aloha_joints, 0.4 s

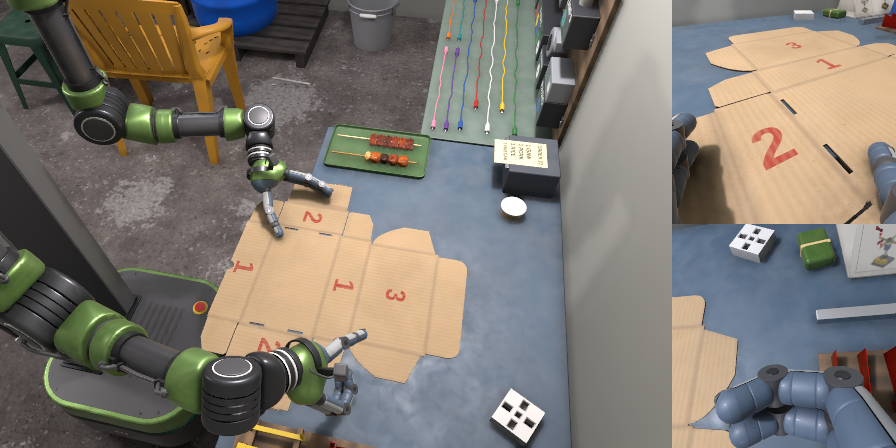R joints 13 24 80 52 -81 63, 739 -258 887, 64 6 -77, 3 -100 -5, 63, tips 0 -102 127, 12 -22 98, -12 -23 104. L joints 19 -7 92 70 -90 5, 532 160 801, 80 -47 -37, -54 -84 -8, 126, tips 0 75 145, 12 -74 147, -12 -74 147. Torso joints 594. Base. Camera 797 -524 1684, -16 59 -79, 97 22 -4
[0.324, -0.129, 1.613, 1.224, -1.575, 0.093, 1.00, 0.000, 0.075, 0.145, 0.012, -0.074, 0.147, -0.012, -0.074, 0.147, 0.229, 0.421, 1.397, 0.901, -1.409, 1.106, 0.50, 0.000, -0.102, 0.127, 0.012, -0.022, 0.098, -0.012, -0.023, 0.104, 0.594, 0.000, 0.000, 0.000]

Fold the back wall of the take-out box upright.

[0.318, -0.132, 1.608, 1.209, -1.561, 0.074, 1.00, 0.000, 0.075, 0.145, 0.012, -0.074, 0.147, -0.012, -0.073, 0.147, 0.291, 0.479, 1.275, 0.920, -1.385, 0.998, 0.50, 0.000, -0.103, 0.127, 0.012, -0.022, 0.098, -0.012, -0.022, 0.098, 0.594, 0.000, 0.000, 0.000]
